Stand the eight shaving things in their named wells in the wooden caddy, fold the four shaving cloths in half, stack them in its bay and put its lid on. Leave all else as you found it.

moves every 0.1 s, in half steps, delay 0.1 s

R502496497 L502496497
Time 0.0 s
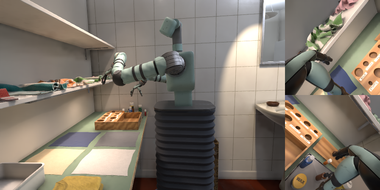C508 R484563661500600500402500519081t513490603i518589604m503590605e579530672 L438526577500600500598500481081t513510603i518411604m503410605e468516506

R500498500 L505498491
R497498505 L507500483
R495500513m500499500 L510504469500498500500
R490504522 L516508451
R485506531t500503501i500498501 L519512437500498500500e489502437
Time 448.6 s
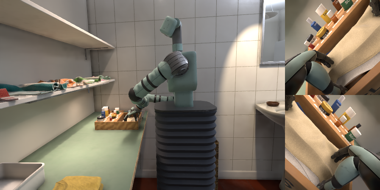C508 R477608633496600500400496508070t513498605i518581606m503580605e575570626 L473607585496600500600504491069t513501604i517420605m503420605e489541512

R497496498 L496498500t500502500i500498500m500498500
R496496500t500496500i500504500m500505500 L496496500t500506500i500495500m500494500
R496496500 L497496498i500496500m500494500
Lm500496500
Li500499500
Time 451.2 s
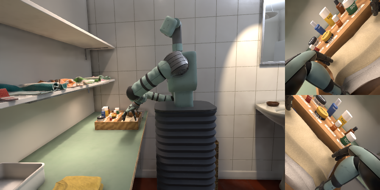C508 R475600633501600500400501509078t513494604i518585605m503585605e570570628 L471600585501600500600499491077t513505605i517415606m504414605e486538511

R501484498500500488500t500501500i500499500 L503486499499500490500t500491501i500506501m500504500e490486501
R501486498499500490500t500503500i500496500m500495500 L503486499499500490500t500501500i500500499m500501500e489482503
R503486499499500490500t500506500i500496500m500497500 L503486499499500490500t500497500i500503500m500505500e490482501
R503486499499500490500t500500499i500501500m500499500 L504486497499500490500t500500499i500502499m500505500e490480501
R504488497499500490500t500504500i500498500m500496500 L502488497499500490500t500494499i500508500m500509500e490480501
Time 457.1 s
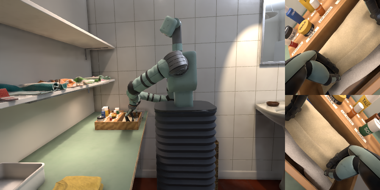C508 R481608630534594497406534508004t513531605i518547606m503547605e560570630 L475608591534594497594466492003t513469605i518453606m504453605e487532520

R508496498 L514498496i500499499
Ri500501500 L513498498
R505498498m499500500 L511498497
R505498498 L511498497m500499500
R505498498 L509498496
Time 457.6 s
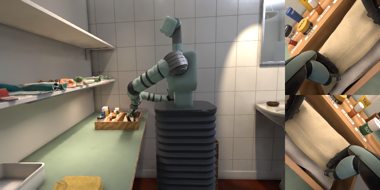C508 R482607630534594497406534508004t513531605i518548606m504547606e561570630 L478608590534594497594466492003t513469605i518452605m503453606e487532519

Ri500500499m500501499 L508498498
R504498497 Li500500501m501499500
L505498498
hold
Li500501500
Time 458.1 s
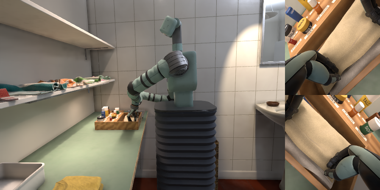C508 R483608630534594497406534508004t513531605i518548605m504548605e562570630 L479608590534594497594466492004t513469605i518452606m503452605e487532519

Ri501500501
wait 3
Rm499500501 L501498498
R501496498i499500500 L499496497
R498496499 L497496498i500500499m499500500
R497498498 L494498499
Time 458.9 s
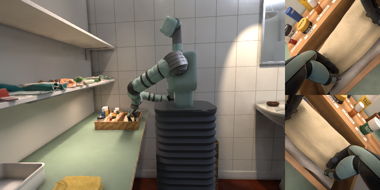C508 R483607630534594497406534508004t513531605i518547605m503547605e562570630 L479608590534594497594466492003t513469605i518453606m504452605e487532519

R497498498 L494498499
R494496499m501500501 L494498499
R494496499 L492498498i500499501m500499500
R497494498 L491496500
R498492499m500501500 L494494499
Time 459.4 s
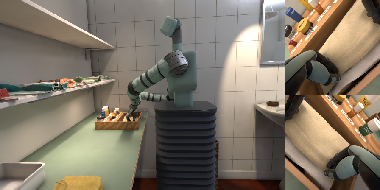C508 R481607630534594497406534508003t513531605i517547605m504547606e560570630 L477608590534594497594466492003t513469605i518453605m503453605e487532519

R501492498 L497492498
R501492498 L499492497
L501492498
R501494498
L501494498
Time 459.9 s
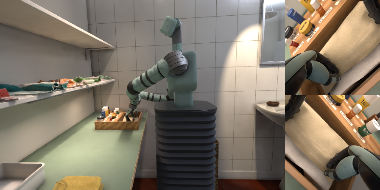C508 R481606630534594497406534508004t513531605i518547605m503547606e560570631 L476607591534594497594466492003t513469605i518453605m503452605e487532519

hold
hold
hold
R501494498 L502494497
R501488498 L502490497
R501482498e495502497 L501482498
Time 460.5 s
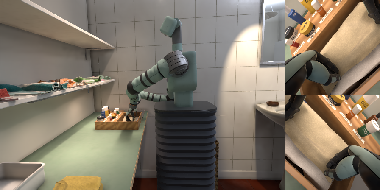C508 R480605630534594497406534508004t513531605i518547605m503548606e559569631 L476606590534594497594466492003t513469605i518453606m503452605e486531519

R503476499 L501474498
R501470498 L502470497
R500466500 L501468494
R499466502 L501466494e485478494
R499468502 L502466492e485478494
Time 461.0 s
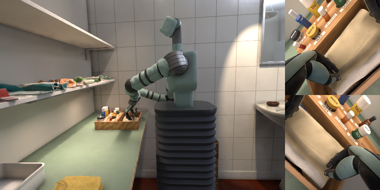C508 R480598631534594497406534508004t513531605i518547605m503548606e557569632 L476598590534594497594466492003t513469605i518453606m503452605e483527517

R501470503 L502468492e488482493
R501470503 L501472494
R499474502 L501476494
R500480500 L501480494
R501486498 L502486497
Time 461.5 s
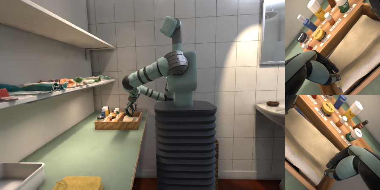C508 R480592632534594497406534508004t513531605i518547605m503548606e555568634 L475592589534594497594466492003t513469605i518453606m503452605e480523515

R501492498 L501490498
R501494498 L501494498
hold
hold
hold
R501494498i500501500 L503490490501502503500t500501500i500499500
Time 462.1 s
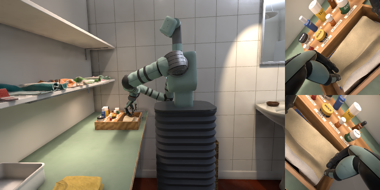C508 R480591632534594497406534508004t513531605i518547605m503548606e555568634 L475591589534594497594466492003t513469605i518453606m503452605e480522515

R500490500501502503500t500498500i500503500m500502500 L503480483502504505500t500503500i500497500m500498501
R499486502502504505500t500497500i500503500m500503500 L500466470501508510500t500504500i500496500m500496501
R496482503502504505500t500498500 L500454459502510513500t500502500i500498500m500498500
R494478506501506507500t500495500i500505500m500505500 L498450442503514515500t500506500i500494500m500494500
R493476508502506508500t500498500i500502500m500502500e497502498 L494454428503520515500t500502500i500498500m500498500
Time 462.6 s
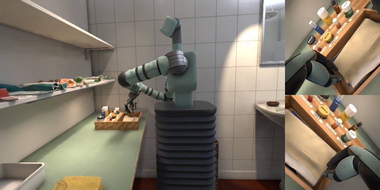C508 R478587633529595496405530512010t513528605i518551605m503551606e555567635 L475581579523597497596476483011t513472605i518449605m503449605e473516505

R494476506502506508500t500494500i500506500m500506500 L492468420503524511500t500507500i500494500m500493500
R492478507501506510500t500498500i500501500m500501500 L490480415503524506500t500502500i500499500m501499500
R491482509502508508500t500494500i500506500m500506500 L489488414503524504500t500507500i500494500m501494500
R491486509502508508500t500499500i500501500m500501500 L487490413502526505500t500501500i500499500m500499500
R491486509502508508500t500493500i500507500m500507500 L488492411502526505500t500506500i500494500m500494500
